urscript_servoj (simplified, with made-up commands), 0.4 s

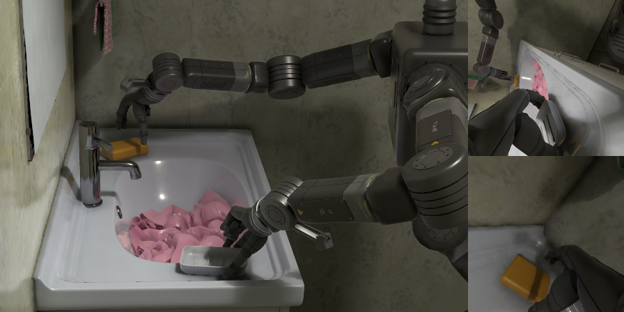R joints 70 18 -55 56 16 -83 73, 699 -246 59, 9 -4 -100, 72 -69 9, 89, tips 15 -5 125, 24 99 126, 6 98 126, -10 40 65, -21 38 58. L joints 52 87 -78 124 91 -20 -73, 381 287 17, 55 4 -83, -6 100 0, 81, tips 16 1 124, 24 -94 125, 6 -95 125, -10 -43 56, -22 -41 51. Torso joints 268. Camera 249 1580 735, 10 -93 -36, -99 -12 4
right: servoj([1.2139, 0.3077, -0.9592, 0.9702, 0.2781, -1.4403, 1.2756])
right: rq_move(20)
right: set_thumb([0.015, -0.005, 0.125])
right: set_index([0.024, 0.099, 0.126])
right: set_middle([0.006, 0.098, 0.126])
right: set_ring([-0.010, 0.040, 0.065])
right: set_little([-0.021, 0.038, 0.058])
left: servoj([0.9138, 1.5264, -1.3693, 2.1712, 1.5835, -0.3532, -1.2739])
left: rq_move(41)
left: set_thumb([0.016, 0.001, 0.124])
left: set_index([0.024, -0.094, 0.125])
left: set_middle([0.006, -0.095, 0.125])
left: set_ring([-0.010, -0.043, 0.056])
left: set_little([-0.022, -0.041, 0.051])
set_torso([0.268])

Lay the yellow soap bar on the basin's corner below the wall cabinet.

right: servoj([1.1968, 0.4218, -0.9186, 1.3020, 0.3145, -1.6775, 1.2910])
right: rq_move(22)
right: set_index([0.024, 0.098, 0.126])
right: set_ring([-0.010, 0.041, 0.065])
right: set_little([-0.021, 0.039, 0.060])
left: servoj([0.9149, 1.5278, -1.3681, 2.1710, 1.5895, -0.3550, -1.2780])
left: rq_move(12)
left: set_thumb([0.015, 0.007, 0.124])
left: set_index([0.024, -0.100, 0.125])
left: set_middle([0.006, -0.100, 0.125])
left: set_ring([-0.010, -0.041, 0.062])
left: set_little([-0.021, -0.040, 0.056])
